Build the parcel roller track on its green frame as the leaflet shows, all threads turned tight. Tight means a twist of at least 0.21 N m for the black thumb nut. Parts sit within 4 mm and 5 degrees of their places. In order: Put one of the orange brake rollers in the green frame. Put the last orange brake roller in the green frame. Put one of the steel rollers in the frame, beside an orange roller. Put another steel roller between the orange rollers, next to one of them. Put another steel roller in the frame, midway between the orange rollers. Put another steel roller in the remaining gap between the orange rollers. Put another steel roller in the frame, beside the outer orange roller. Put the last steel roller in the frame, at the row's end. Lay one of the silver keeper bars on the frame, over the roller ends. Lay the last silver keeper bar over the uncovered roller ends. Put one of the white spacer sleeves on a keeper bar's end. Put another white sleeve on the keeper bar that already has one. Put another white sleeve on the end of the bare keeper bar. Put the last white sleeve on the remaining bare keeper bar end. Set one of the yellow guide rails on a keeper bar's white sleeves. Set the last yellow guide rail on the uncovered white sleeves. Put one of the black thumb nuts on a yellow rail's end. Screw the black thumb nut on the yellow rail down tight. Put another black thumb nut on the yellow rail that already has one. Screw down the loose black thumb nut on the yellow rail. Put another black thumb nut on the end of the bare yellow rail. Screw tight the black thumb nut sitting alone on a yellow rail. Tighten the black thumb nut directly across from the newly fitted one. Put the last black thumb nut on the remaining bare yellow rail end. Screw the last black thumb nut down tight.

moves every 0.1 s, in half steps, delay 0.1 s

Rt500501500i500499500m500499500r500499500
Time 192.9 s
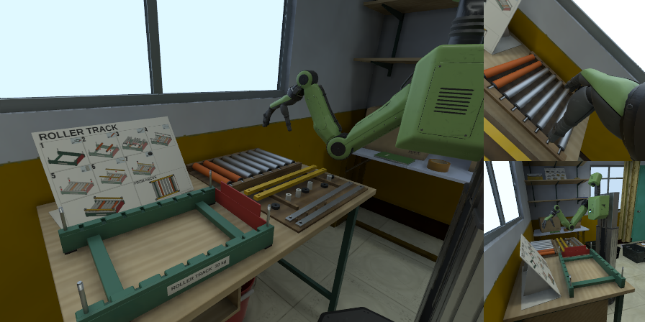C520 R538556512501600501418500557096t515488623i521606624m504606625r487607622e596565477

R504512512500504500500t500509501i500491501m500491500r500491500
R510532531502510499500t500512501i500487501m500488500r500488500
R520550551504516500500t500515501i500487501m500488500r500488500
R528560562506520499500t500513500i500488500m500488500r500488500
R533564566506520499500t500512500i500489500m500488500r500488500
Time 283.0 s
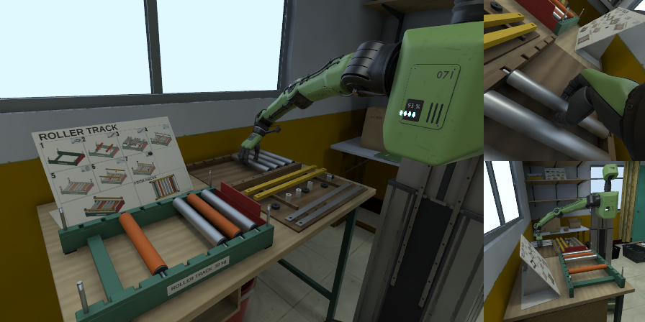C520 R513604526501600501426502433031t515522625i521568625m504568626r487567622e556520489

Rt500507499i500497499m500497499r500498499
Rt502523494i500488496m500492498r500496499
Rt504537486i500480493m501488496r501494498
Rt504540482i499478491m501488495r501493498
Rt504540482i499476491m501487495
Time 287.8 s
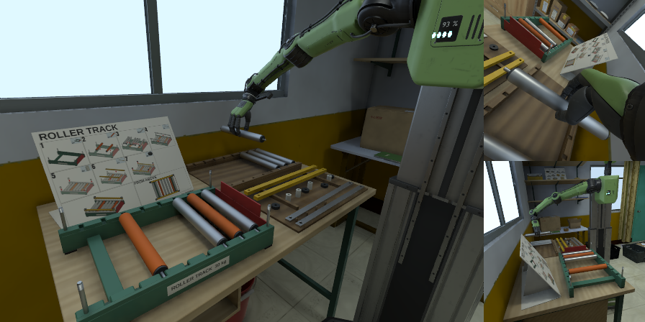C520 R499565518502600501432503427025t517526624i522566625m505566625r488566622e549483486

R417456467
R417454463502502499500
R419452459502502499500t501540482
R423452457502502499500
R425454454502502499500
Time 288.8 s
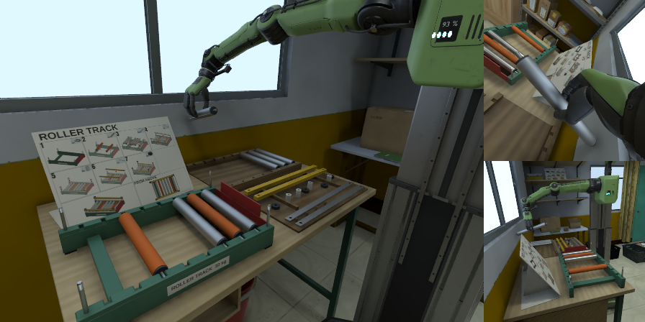C520 R457542494507600504429508430025t520526624i522567626m504565625r488561620e525466474

R438454435502502499500
R441454432503502501500
R442454429503502501500t498539482r500496499e466470461
R445456427
R451458424502502499500
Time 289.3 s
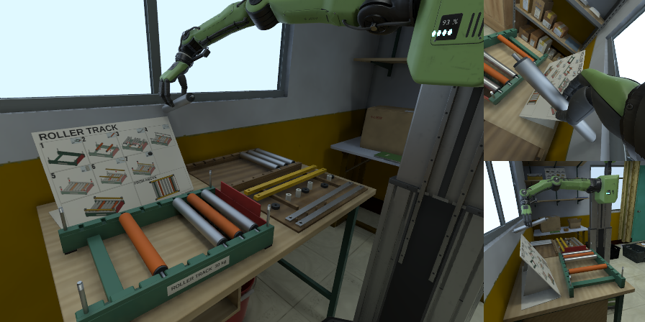C520 R441530476508599506428510432025t516526624i520567625m504566625r488562621e515457465

R452456423
R456458421500504500500
R459458418500504500500
R461460414
R465462412501502502500
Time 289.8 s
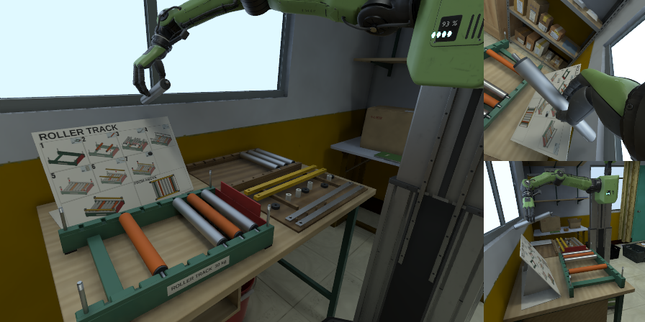C520 R428519455509599507426512434025t516526624i520567625m504566625r487562621e507450453

R468464410501502502500
R474472409500502500500
R483488405500502500500
R492508404500502500500t499538483m500486494r501495498
R503528412
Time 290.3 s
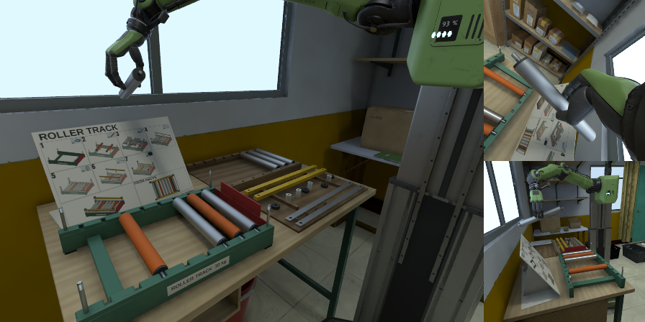C520 R421514429509599508425512435025t515526624i520567625m504566625r487562621e503442439

R516544419
R530556428
R538560435
R547560439
R554556440
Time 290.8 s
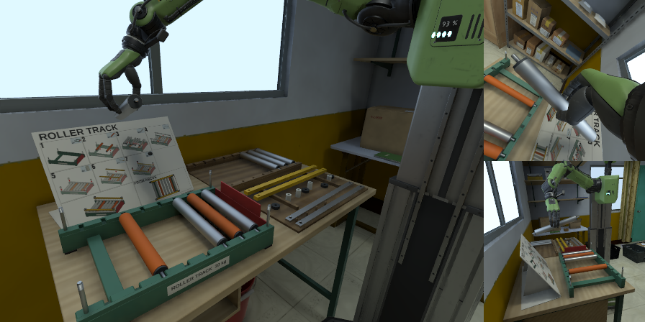C520 R428528409509599508424512436025t515526624i520567625m503566625r488562620e501439432

R559552441
R564548446
R570546449
R576542451500500500500
R580536455
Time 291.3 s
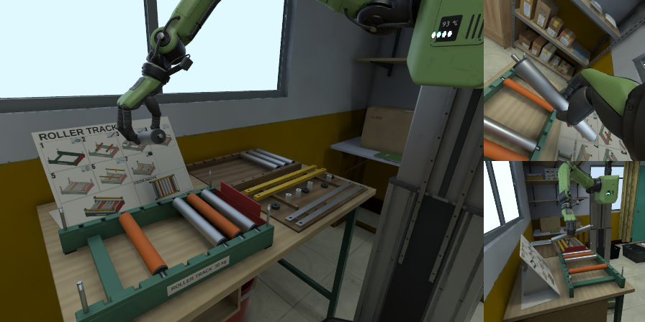C520 R445543394509599508424512436025t515526624i520567625m503566625r488562620e501437428

R579530460
R570522470
R559514478
R533506489
R510500497
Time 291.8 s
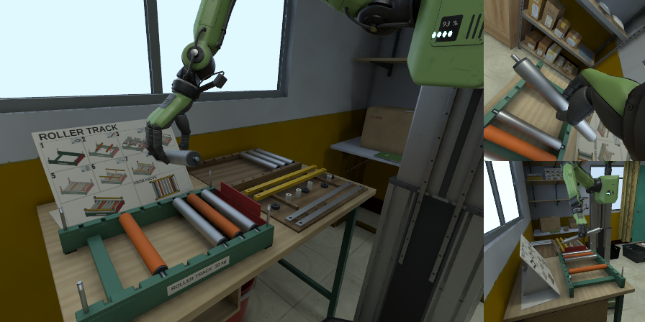C520 R464549386509599508424512436025t515526624i520567625m503566625r488562620e501435425

hold
hold
hold
R501500497503496501500
R503502496506492503500
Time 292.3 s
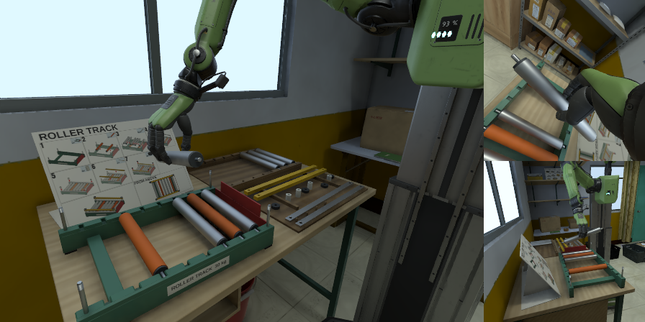C520 R464549386509599508424512436025t515526624i520567625m503566625r488562620e501435425

R503506496507488505500t498538483i500476491
R504508498508488507500
R503506496507490505500
R503504496506492503500
hold
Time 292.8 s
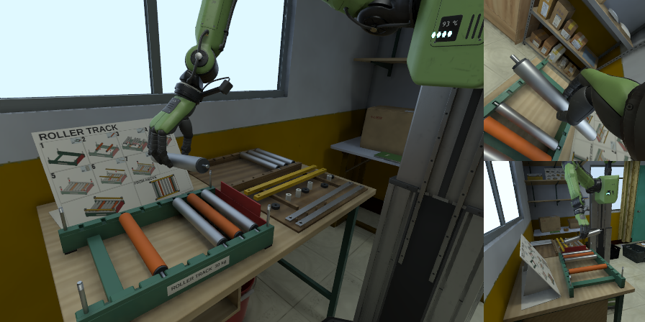C520 R464551385503599515430513429025t514526624i519566625m503566625r488562620e500435421

hold
hold
R500498500501500506500t499536485i501478492m502487494
R501498497502502512500t498534487i501479493
R504498495503504519500t498532487i500480493m501488494
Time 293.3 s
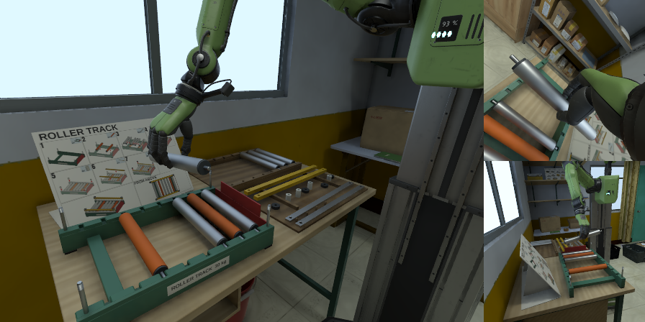C520 R464551385500599517431512429025t514526624i521566626m504566625r488563621e500435421

R505498497502504521500t498532488i499482494m500488495r500495498
R505496497503504519500t499532488i499484494m500489495
R504496498503502514500
R504498498502502508500t500531489
R502498499
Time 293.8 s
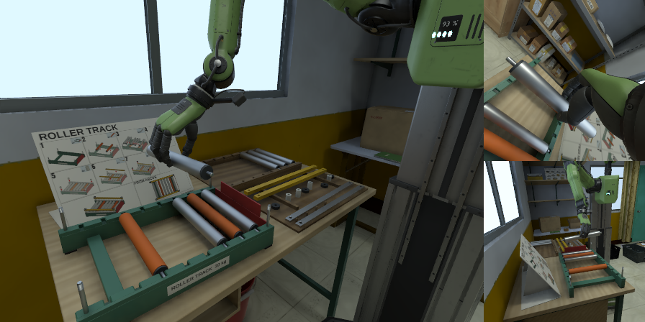C520 R464551385484597519427502431026t512525624i521565625m504566625r487563620e500435418

hold
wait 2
Rt501531489i500485495m501490496r501496499
R501500502
hold
hold
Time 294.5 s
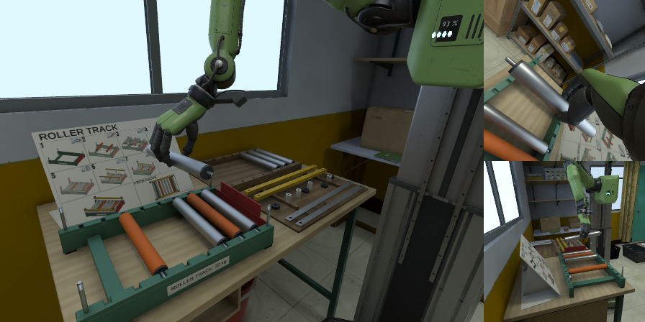C520 R464551385484597519427501432026t513525624i521565625m504566625r488563620e500435418

hold
R502502499t502530489
R502510499e500512500
R500524500e501526502
R500536500e500538500
R500546500t503530489e498544492
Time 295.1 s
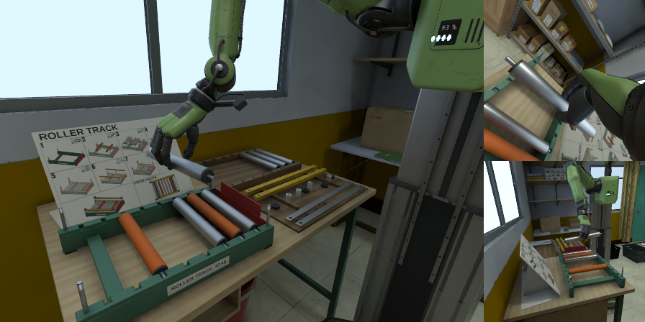C520 R464554385484597519427502432026t513525624i522565625m505566625r488563620e499438418

R499552498e496548488
R501550497e498548492
R502544499e500544500
R503542501e501544502
R500542500e501542502
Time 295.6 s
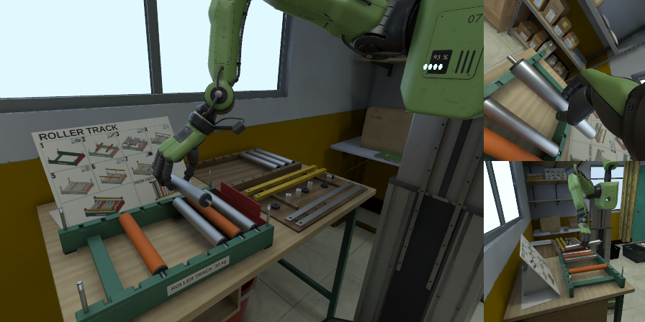C520 R464567385485597520427502432026t515525624i522566625m505566625r488562620e499451417

R500544500e499544498
R500546500e499544498
R502546499e499544498
R502542499e500542500
R502544499e500544500
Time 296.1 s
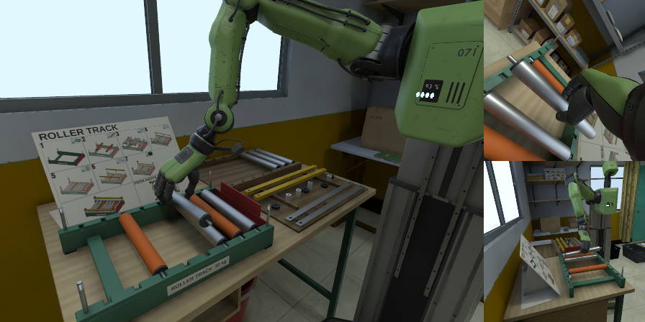C520 R464579385484597520427502432026t515525624i522566625m505566625r488562620e499463417

R500544500e500544500
R500540500e500542504
R500528500e505534513
R502514499e503522510
Re501508502
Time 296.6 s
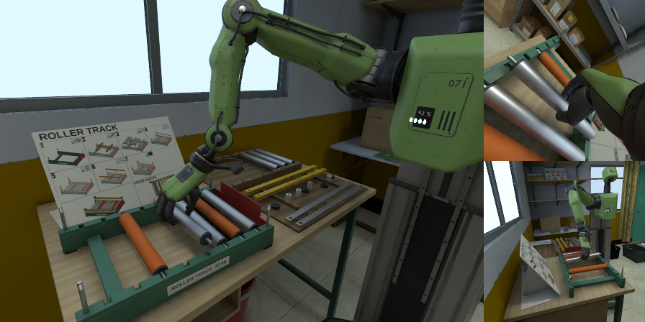C520 R464590385484597519427502432026t515525624i522566625m505566625r488562620e499475418

hold
R500500500t503530489r500495498
hold
hold
R503504501501502502500
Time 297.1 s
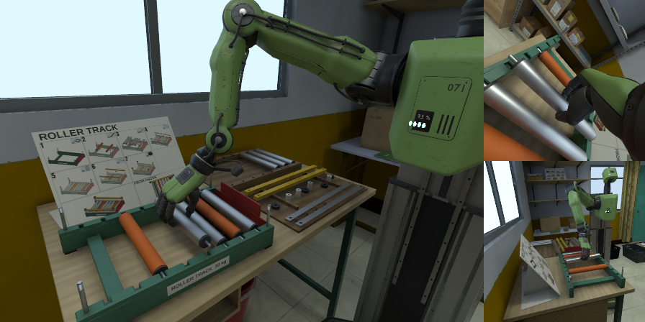C520 R464591385484597519427502432026t516525624i522566625m505566625r488561620e499475418

R503506501501504506500
R503508501501506506500
R500508500500504504500
hold
hold
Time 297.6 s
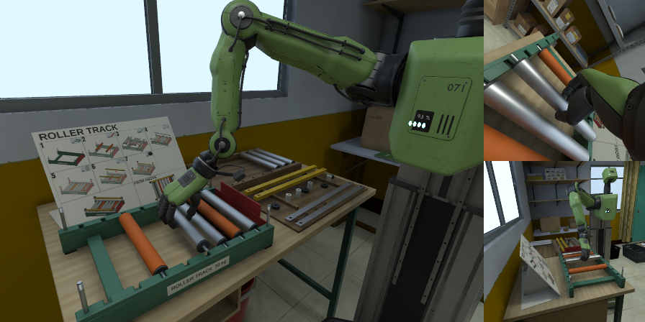C520 R464593385481596520425499434026t517525624i522566625m505566625r488561619e499477416

Rt500530489m500490496r500497499
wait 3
R500500500502498499500
hold
R500498500501498497500
R501498502501496497500
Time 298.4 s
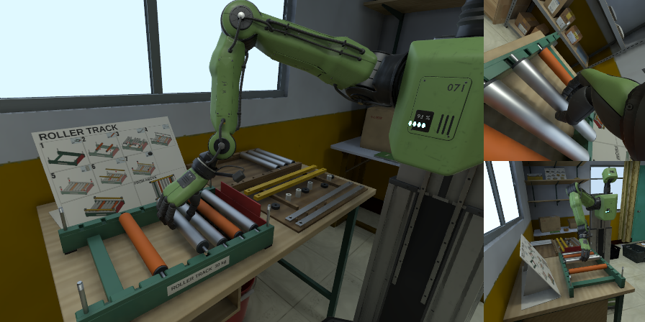C520 R464593386481596521425500433026t516525624i521566625m504566625r488561619e499477415

hold
R502498499501498497500
hold
R500498500t499530489r501497499
hold
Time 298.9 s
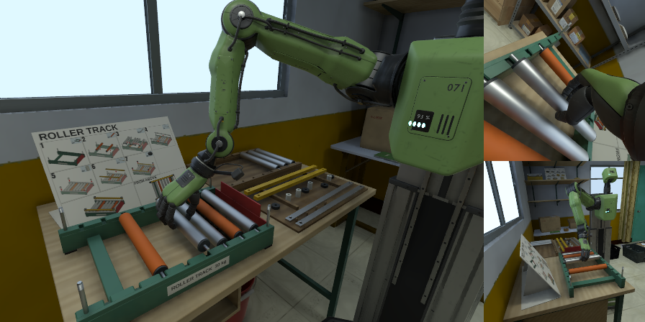C520 R464593386483596521427502432026t516525624i521566625m504566625r488561619e499477416

hold
hold
R502502499e501504502
R502512499e501514502
R500522500e501524502
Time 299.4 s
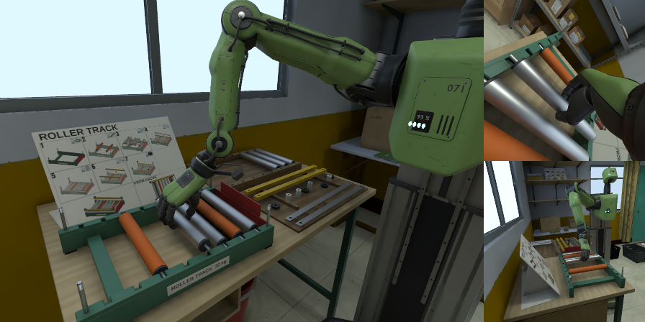C520 R464593386483596521427502432026t516525624i521566625m504566625r488562620e499477417

R500522500e501524502
Re503512501
hold
hold
R502498499500498500500
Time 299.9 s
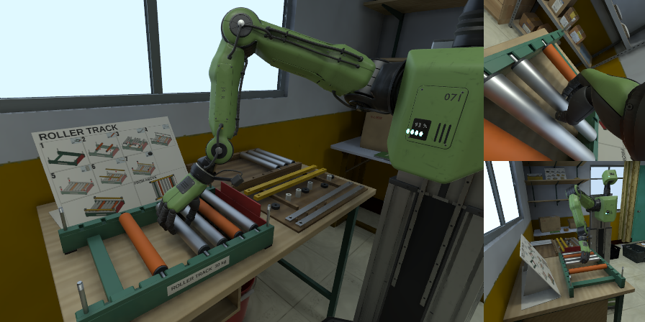C520 R464597386483596521427502432026t516525624i521566625m504566625r488562620e499481417

hold
R500500500t499522494i499488497m500493498r500498499
Rt499506499i500497499m500498499r500499500
Rt500499500i500501500m500501500r500501500
Rt500498500i500502500m500502500r500503500
Rt500497500i500503500m500503500r500504500
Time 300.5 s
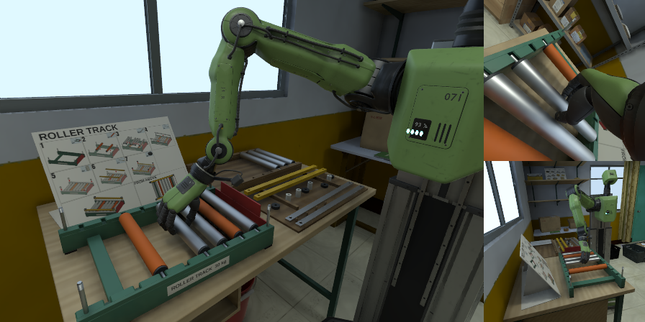C520 R464597386483596521427503431029t516523625i521567626m504567625r488562620e499481416

Rt500496500i500504500m500504500r500505500
R502502499500500500500t499497500m500504500r500506501
Rt499500500r500506502
Rr499504502
R500500500r499502501
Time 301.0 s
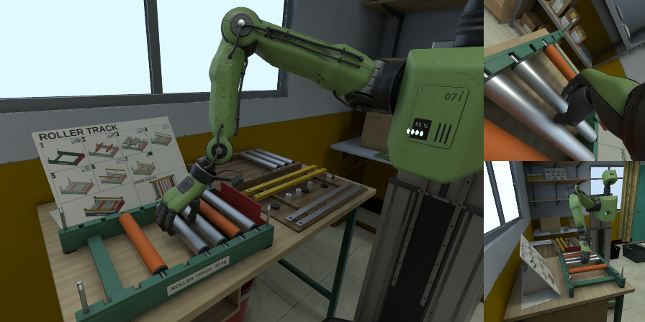C520 R464597386483596521427502431036t515521624i521572626m504572625r488570621e499481416

Rr500501500
Rt499500500r500501500
hold
R500498500
R500488500e500490504
R500472500e502474504
R502456499t501500500e501458506
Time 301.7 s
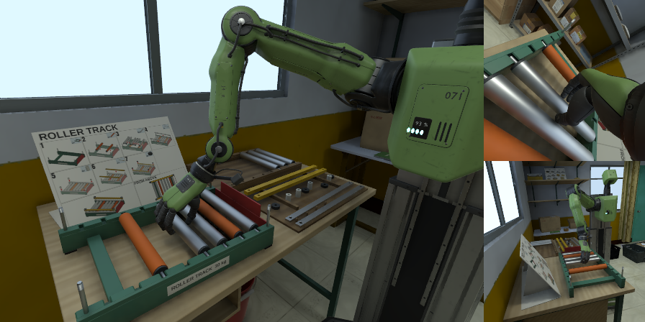C520 R464595386483596521427502431036t514521624i521572626m504572625r488572622e499480416

R502448499e502452508
R502446499e502450508
R500450500e502454504
R500462500e498460492
R500480500e497478490
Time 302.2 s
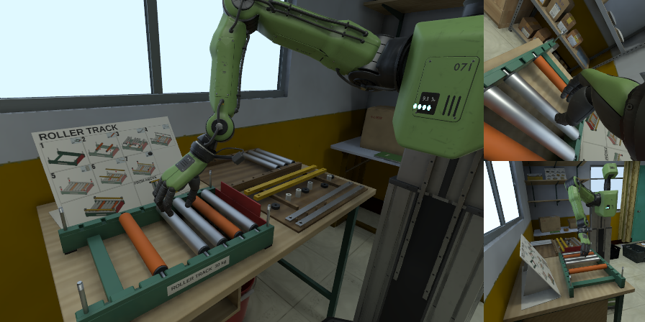C520 R464582386483596521428502431036t515521625i521572626m504572625r488572622e499467418

hold
hold
hold
hold
hold
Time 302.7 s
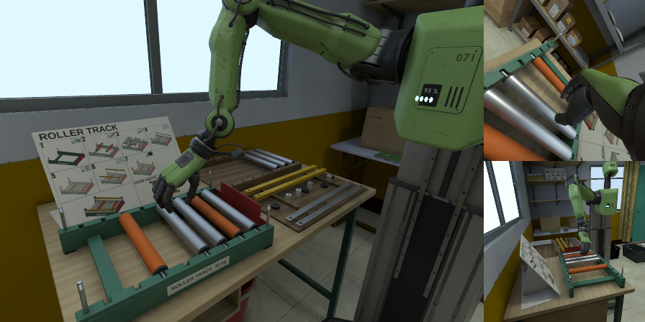C520 R464581386483596521427502431036t515521625i521572626m504572625r488572622e499464417

B496500495
B488500481
R502498504 B477501463
B467502449
R506494508 B460502441
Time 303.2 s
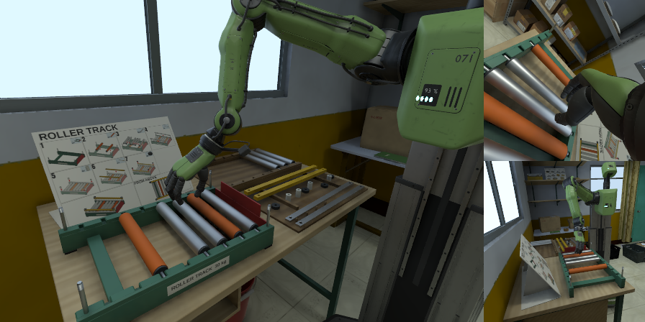C520 R470581401485596523422503437036t515521625i521572626m504572625r488573622e505465426

B458502439
B461502442
B467501450
R498502496 B477501464
B488500481
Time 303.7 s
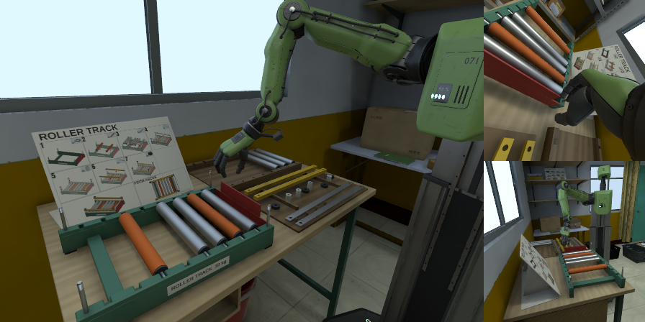C520 R496580442490596525411502455036t515521625i521572626m504572625r488573622e536464460

hold
R493504495
R495504496
hold
hold
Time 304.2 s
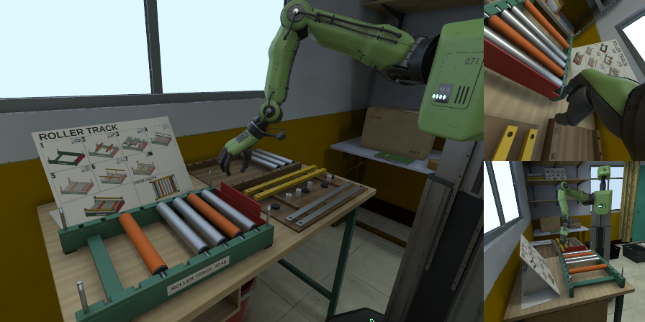C520 R498581444491596525410503457036t515521625i521572626m504572625r488573622e540464463

hold
hold
R485502524500498496500t500499500i500501500m500502500r500502500
R472504553501498493500t500497500i500503500m500503500r500503500
R467502579498498492500r500503500
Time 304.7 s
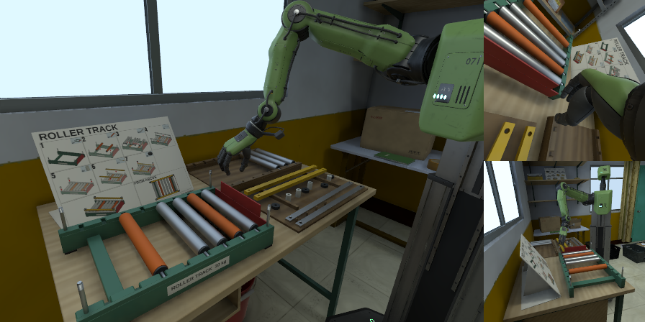C520 R496581448492596525410504456038t515520625i521573626m504573625r487574622e541465465

R468500594497496490500
R472498601497494490500
R482496602497492490500
R494496603495492491500
R501494604494494494500
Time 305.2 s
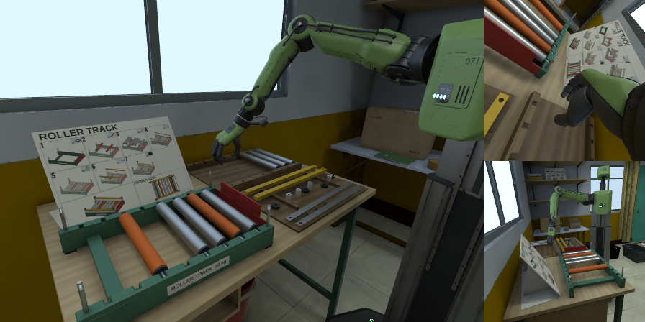C520 R489581474500598522414511451042t515518624i521575626m504575625r487576622e550470483

R510494604493494495500
R520494602493492495500
R530496599493492495500
R537496596494492497500
R544494592492492498500
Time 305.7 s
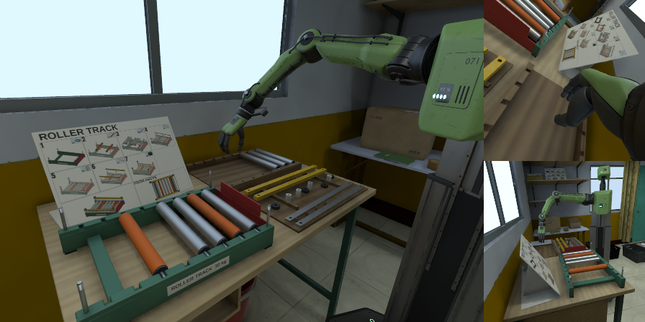C520 R495579502503599515418511444042t515518624i521575626m504575625r487576622e562479497

R552494590490492498500
R561496585491492500500
R567498580491492500500
R572498575491492500500
R574498567492492502500
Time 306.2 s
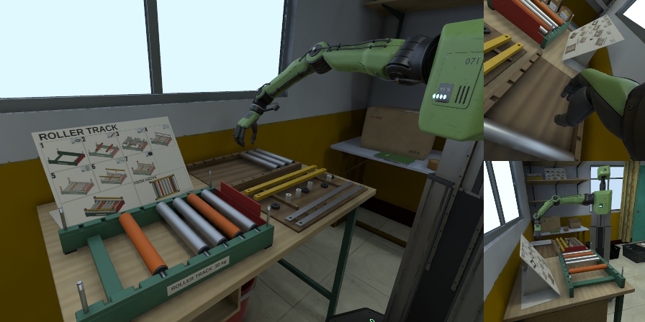C520 R510578525502600506423505437042t515518624i521575626m504575625r487576622e575488507

R567498553492494502500
R555498539494496501500
R531498520
R509498504500498500500
R499500498500500500500
